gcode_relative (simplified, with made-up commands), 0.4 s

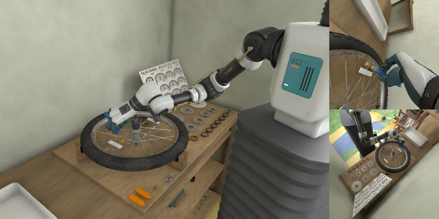R 431 -487 960, 11 -52 -85, 99 14 4, 8, tips 16 33 124, 24 56 126, 7 57 125, -10 43 56, -22 42 51. Base. Camera 706 316 1477, -48 -75 -45, -85 52 4

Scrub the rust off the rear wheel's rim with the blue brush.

G91 G1 X20.8 Y31.7 Z-7.8 A-2.0 B1.4 C16.0 S0.0
